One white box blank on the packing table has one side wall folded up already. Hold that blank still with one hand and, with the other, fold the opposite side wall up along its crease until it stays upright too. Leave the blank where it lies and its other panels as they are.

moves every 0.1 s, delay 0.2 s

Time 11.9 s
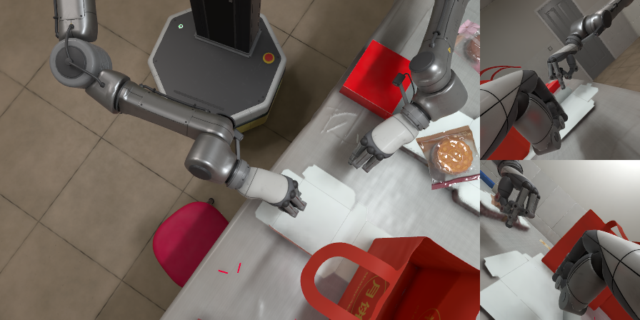C578 R534727276551579466576440473000t523548587i519552634m506547580r489543572e417702350 L568728300464586464570550551000t523452587i519448634m506453581r489457571e623696414

hold
hold
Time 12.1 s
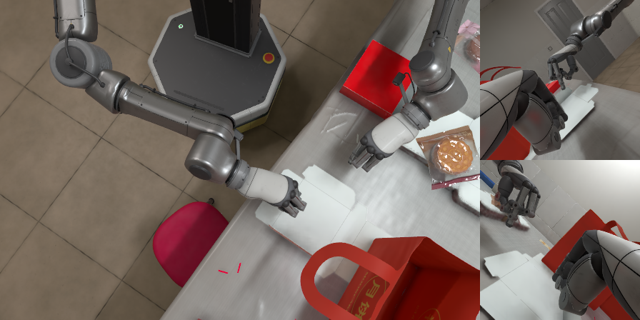C578 R534727276551579466576440473000t523548587i519552634m506547580r489543572e417702350 L568728300464586464570550551000t523452587i519448634m506453581r489457571e623696414

R504506497e509487496 L498503499
R508514493500499500500e517480494 L496507496
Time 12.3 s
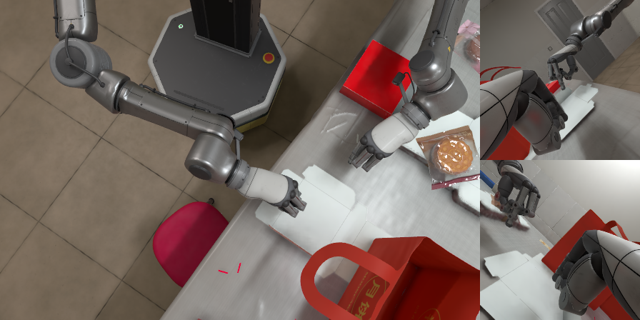C578 R534727276551579466576440473000t523548587i519552634m506547580r489543572e417702350 L568728301464586464570550551000t523452587i519448634m506453581r489457571e623696415

R511521490e525482496 L495513494
R511524489 L494517494
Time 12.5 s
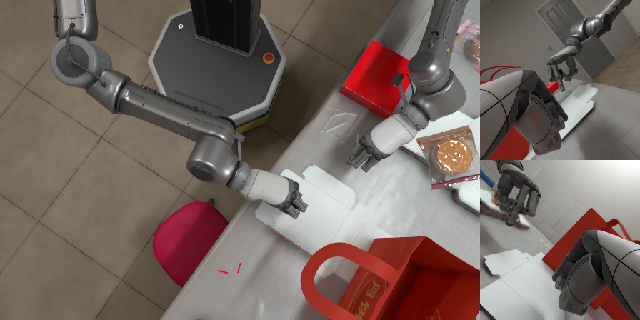C578 R535730275551579466576440473000t523548587i519552634m506547580r489543572e418700350 L568729300464586464570550551000t523452587i519448634m506453581r489457571e623696414

R507520492 L493518494
R502514497 L494518494
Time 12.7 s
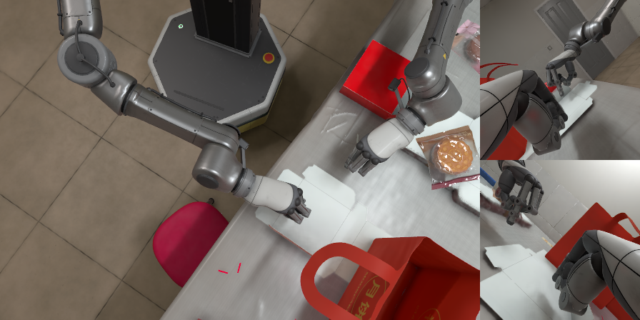C578 R538735272551579467576440474000t523548587i519552634m506547580r489543572e423696349 L567733298464586465570550551000t523452587i519448634m506453581r489457571e623697412

R500509501 L494515494
R499506502 L494511495e499504490
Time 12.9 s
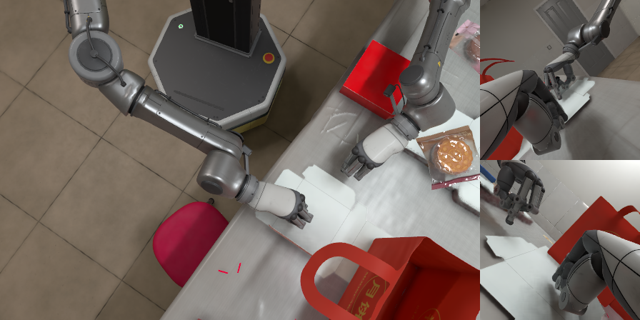C578 R539739270551579467576440474000t523548587i519552634m506547580r489543572e429693348 L565737297464586465570550551000t523452587i519448634m506453581r489457571e622699410

L495506495e500501491
L496501496e500501492
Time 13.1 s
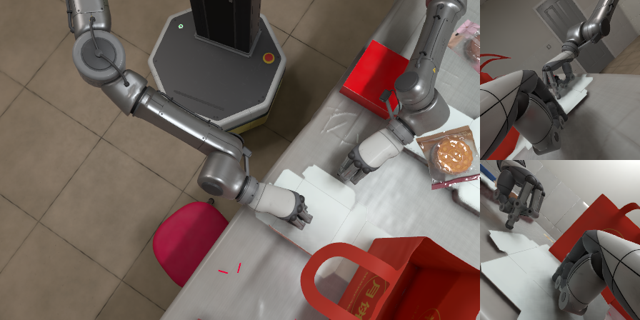C578 R539741270551579467576440474000t523548587i519552635m506547580r489543572e430693349 L564740295464586465570550551000t523452587i519448634m506453581r489457571e622701408

Ri500499500 L497497496e501498493
R500501502 L498493497
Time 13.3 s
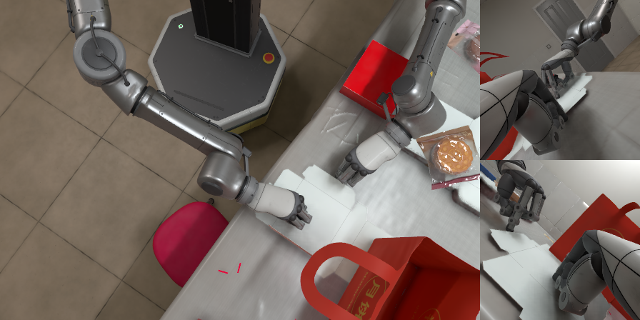C578 R539741270551579466576440474000t523548587i518553635m506547580r489543572e430693349 L563741294464586464570550551000t523452587i519449634m506453581r489457571e622701407

L498490498
Ri500498499 L497487498
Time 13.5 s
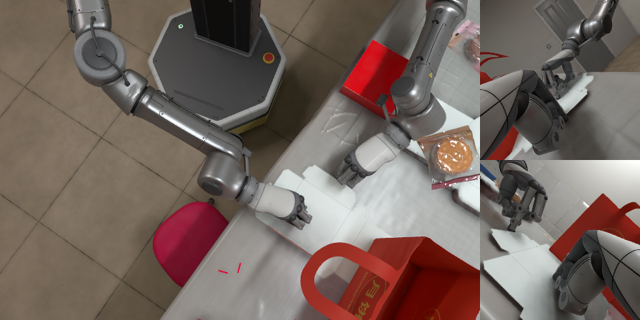C578 R539742270551579466576440474000t523548587i518553635m506547580r489543572e431694349 L563741293464586465570550551000t523452587i519451634m506453581r489457571e622700405

L496487496i499497501
Ri500499500 L495487495
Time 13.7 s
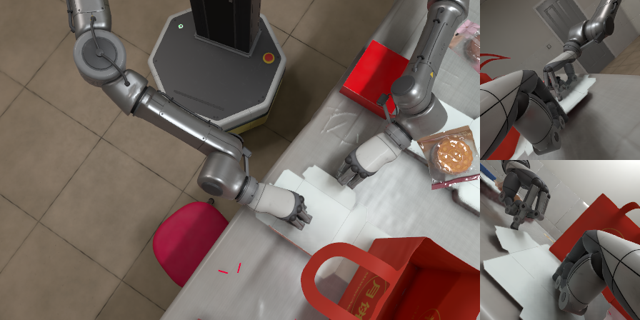C578 R539741270551579466576440474000t523548587i518552635m506547580r489543572e431693349 L562739293464586465570550551000t523452587i519451634m506453581r489457571e622699405

Ri500501500 L494489493
L493491492
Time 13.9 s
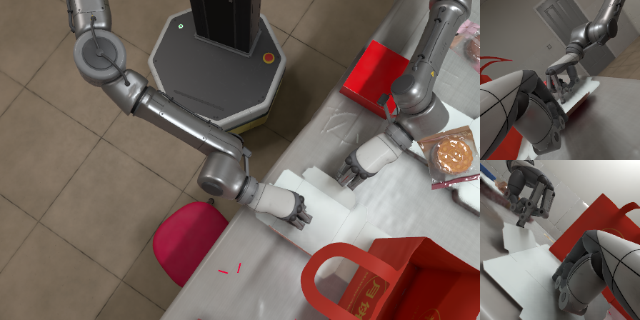C578 R539741270551579466576440474000t522548587i519551634m506547580r489543572e431693349 L562736291464586464570550551000t523452587i519449634m506453581r489457571e623697404

Ri500499500 L492494491
Ri500501500 L493496491e501493487
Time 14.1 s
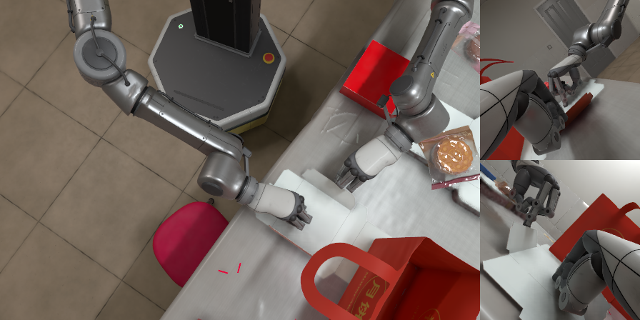C578 R539741270551579466576440474000t522548587i519552634m506547580r489543572e431693349 L560734289464586465570550551000t523452587i519448634m506453581r489457571e623696402

Ri500499500 L494497493
L495499495
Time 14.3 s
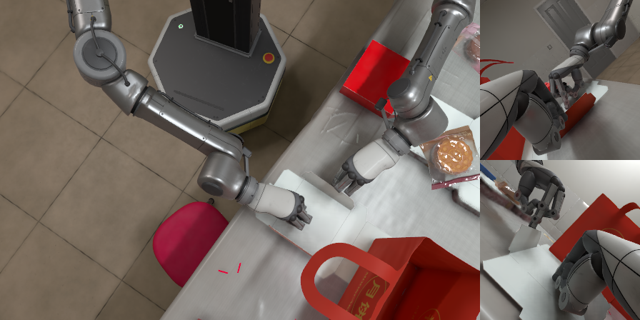C578 R539741270551579466576440474000t522548587i518552635m506547580r489543572e431694349 L559733287464586465570550551000t523452587i519448634m506453581r489457571e623694399

L497499498
hold
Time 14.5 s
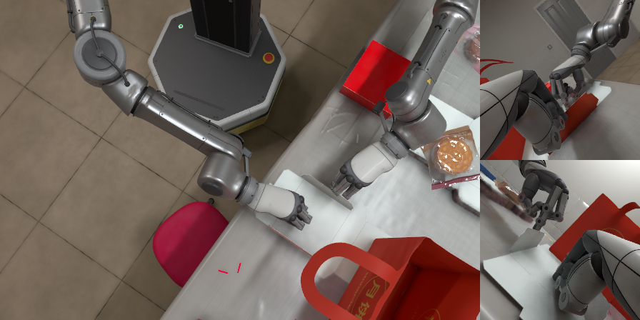C578 R539742270551579466576440474000t522548587i518553635m506547580r489543572e431694349 L557733286464586465570550551000t523452587i519448634m506453581r489457571e623693397

hold
R500496503 L502498504
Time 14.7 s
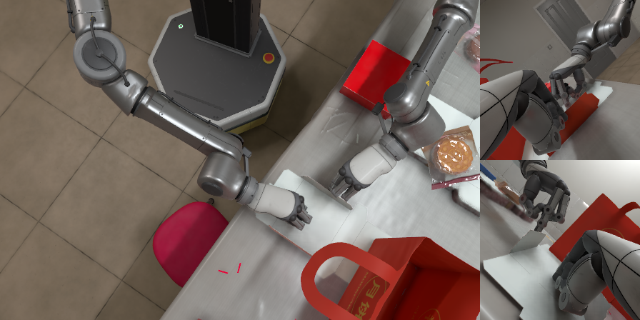C578 R539742270551579466576440474000t522548587i518553635m506547580r489543572e431694349 L557733285464586465570550551000t523452587i519448634m506453581r489457571e623692396

R500490503i500497499 L505496508
R499482504 L507491512
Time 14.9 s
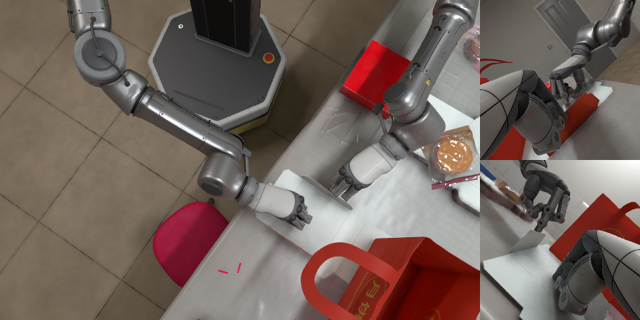C578 R539741270551579466576440474000t522548587i518553635m506547580r489543572e431694349 L557733285464586464570550551000t523452587i518448635m506453581r489457571e623692396

R496474505i500501500 L508485515
R491467508i500501500 L508477516
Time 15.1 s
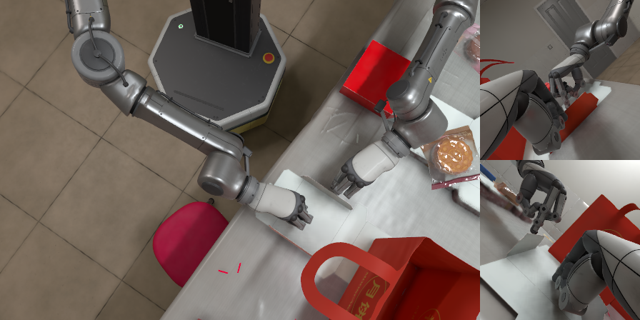C578 R539739270551579467576440474000t522548587i519551634m506547580r489543572e430693349 L559732287464586464570550551000t523452587i518448635m506453581r489457571e623693398

R487461511 L508471514e501494512
R484461512i500499500e474489496 L506469512e501491508
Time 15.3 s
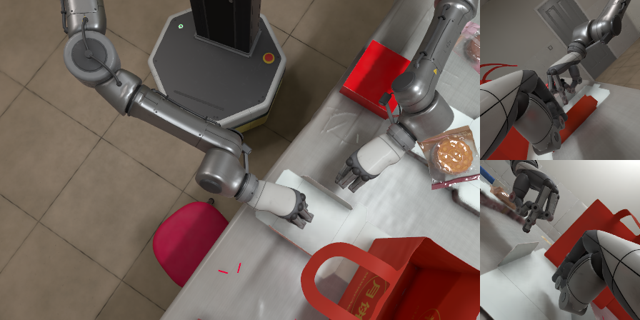C578 R538733271551579467576440474000t522548587i519551634m506547580r489543572e427693348 L561728290464586464570550551000t523452587i518448635m506453581r489457571e624693401

R485465512500500500500i500501500e477483496 L505471509e501492506
R489474509i500500501 L504477506
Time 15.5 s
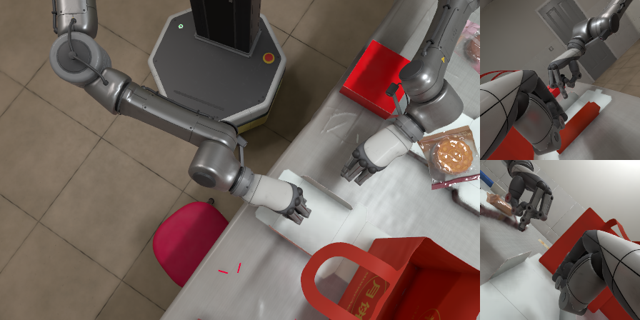C578 R535724273551579466576440474000t522548587i519551634m506547580r489543572e421693348 L563722293464586464570550551000t523452587i518448635m506453581r489457571e624691405

R492483507 L502484504
R496491504 L501492503
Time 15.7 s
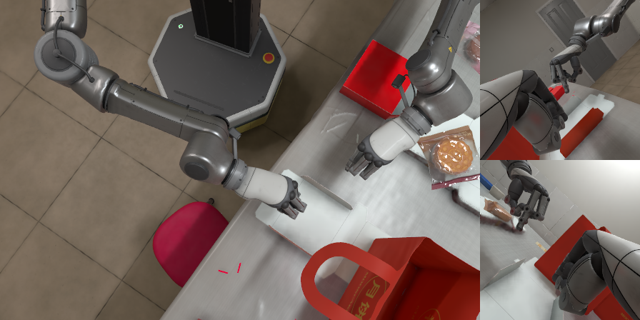C578 R532718275550579466576441473000t522548587i519550634m506547580r489543572e415690347 L564716294464586464570550551000t523452587i518448635m506453581r489457571e624689407

Ri500499500
Ri500498500
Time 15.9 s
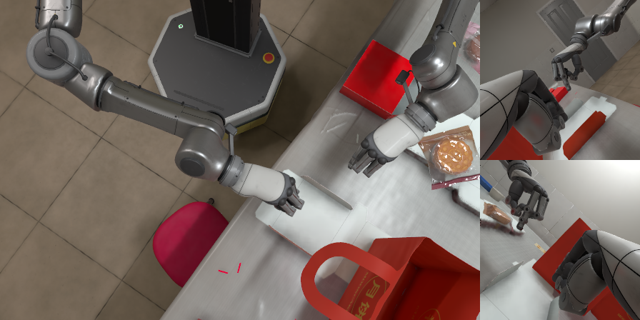C578 R530715276550579466576441474000t522548587i519551634m506547580r489543572e412688347 L564713295464586464570550551000t523452587i518448635m506453581r489457571e624689407

Ri500499500
Ri500501500
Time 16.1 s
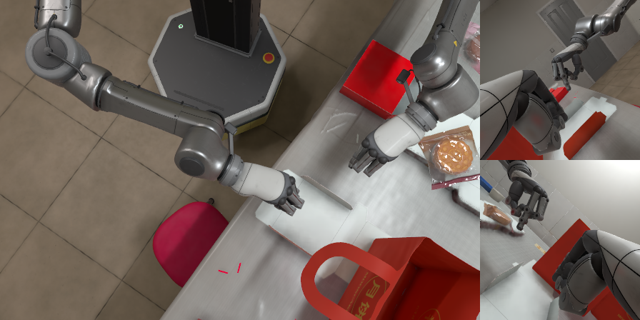C578 R530715276551579466576441474000t522548587i519551634m506547580r489543572e412688347 L564713295464586464570550551000t523452587i518448635m506453581r489457571e624689408

hold
hold
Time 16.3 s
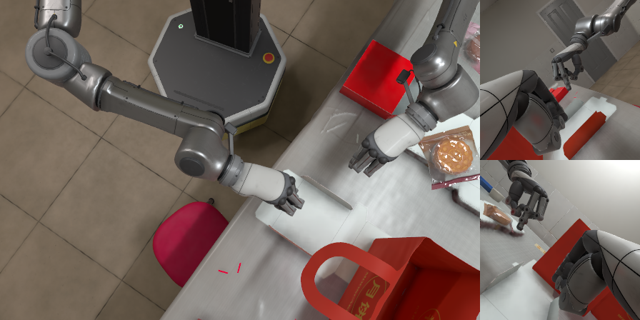C578 R530715276551579466576441474000t522548587i519551634m506547580r489543572e412688347 L564713295464586464570550551000t523452587i518448635m506453581r489457571e624689408

hold
Ri500502501
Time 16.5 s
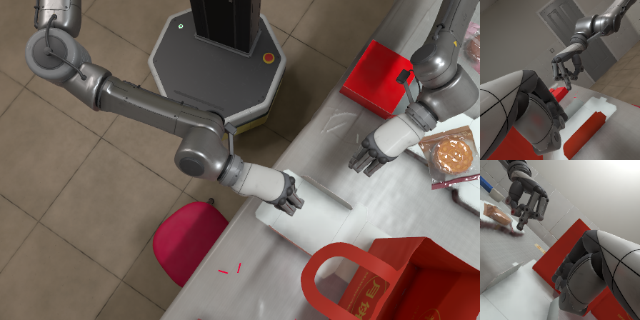C578 R530715276551579466576441474000t522547587i519549634m506547580r489543572e412688347 L564713295464586464570550551000t523452587i518448635m506453581r489457571e624689408

hold
hold
Ri499501500
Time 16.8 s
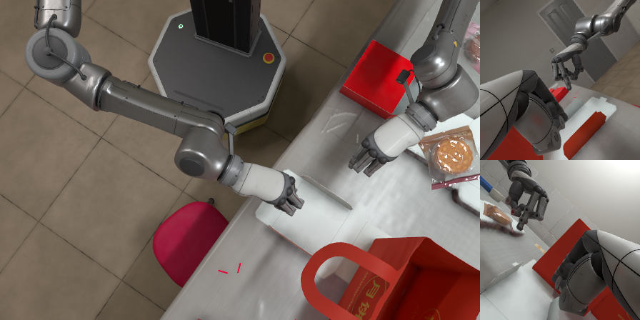C578 R530715276551579466576441474000t522547587i519550634m506547580r489543572e412688347 L564713295464586464570550551000t523452587i518448635m506453581r489457571e624689408

hold
hold
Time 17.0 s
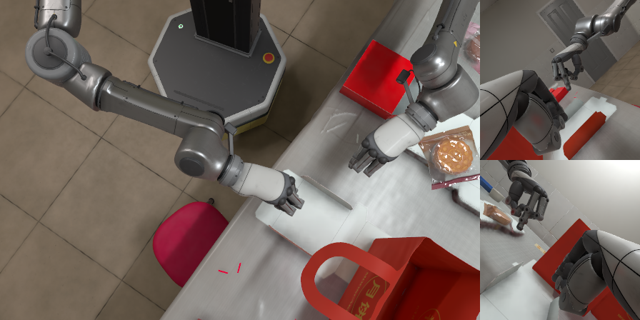C578 R530715276551579466576441474000t522547587i519551634m506547580r489543572e412688347 L564713295464586464570550551000t523452587i518448635m506453581r489457571e624689408

hold
hold
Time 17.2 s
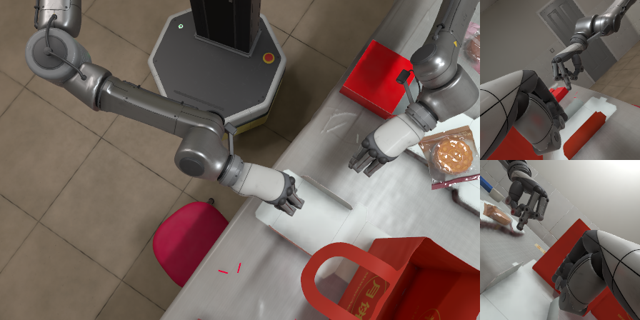C578 R530715276551579466576441474000t522547587i519549634m506547580r489543572e412688347 L564713295464586464570550551000t523452587i518448635m506453581r489457571e624689408

hold
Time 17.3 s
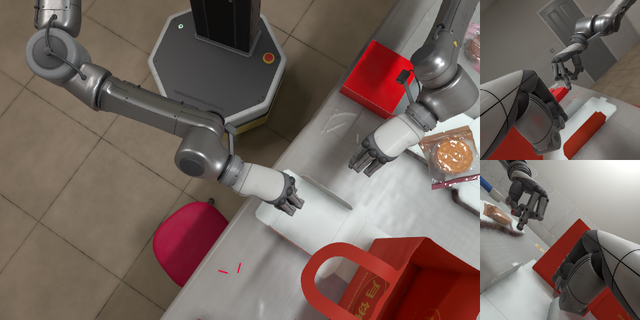C578 R530715276551579466576441474000t522547587i519549634m506547580r489543572e412688347 L564713295464586464570550551000t523452587i518448635m506453581r489457571e624689408

Ri500502501
done
